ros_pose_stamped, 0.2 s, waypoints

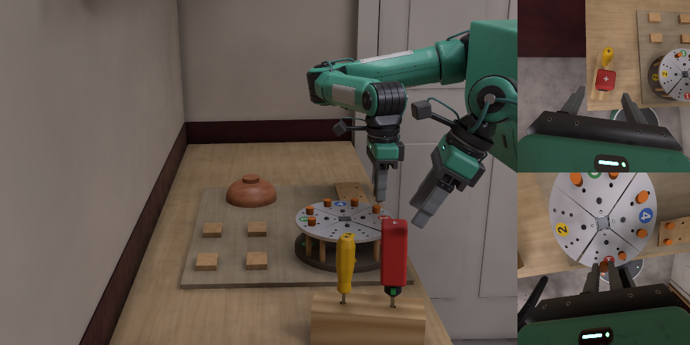R 411 79 152, 0 0 -100, -6 -100 0, 17. L 435 416 252, 47 -12 -87, -25 -97 0, 70. Base. Camera 743 1322 635, -5 -95 -32, -100 6 -2
right_pose: {position: {x: 0.4109, y: 0.0793, z: 0.1524}, orientation: {x: 1.000, y: -0.030, z: 0.002, w: 0.002}}
right_gripper: {position: 0.0167}
left_pose: {position: {x: 0.4349, y: 0.4156, z: 0.2518}, orientation: {x: 0.960, y: -0.123, z: 0.249, w: 0.031}}
left_gripper: {position: 0.0699}
base: {forward: 0.0000, left: 0.0000, turn_left: 0.000}

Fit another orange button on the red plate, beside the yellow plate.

right_pose: {position: {x: 0.4101, y: 0.0988, z: 0.1376}, orientation: {x: 1.000, y: -0.030, z: 0.004, w: -0.003}}
right_gripper: {position: 0.0000}
left_pose: {position: {x: 0.4352, y: 0.4150, z: 0.2519}, orientation: {x: 0.960, y: -0.123, z: 0.249, w: 0.031}}
left_gripper: {position: 0.0704}
base: {forward: 0.0000, left: 0.0001, turn_left: 0.000}
